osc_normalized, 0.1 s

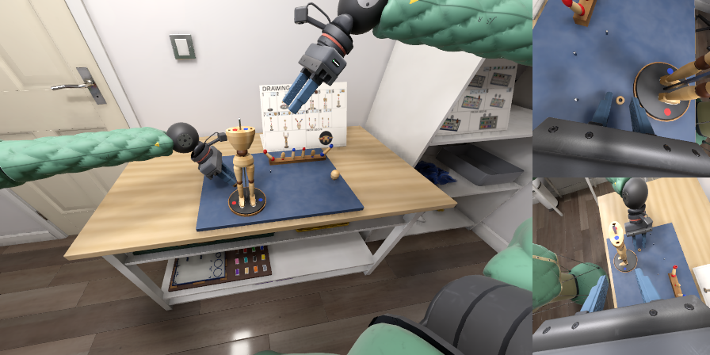R 548 -212 340, 7 57 -82, 99 -13 -1, 48. L 658 -54 56, -8 -57 -82, -99 13 0, 31. Camera 141 -27 486, 73 -22 -65, -29 -96 0

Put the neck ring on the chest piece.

[0.000, 0.000, 0.000, 0.000, 0.000, 0.000, 0.13, -0.003, -0.009, -0.036, 0.000, 0.000, 0.000, 0.43]
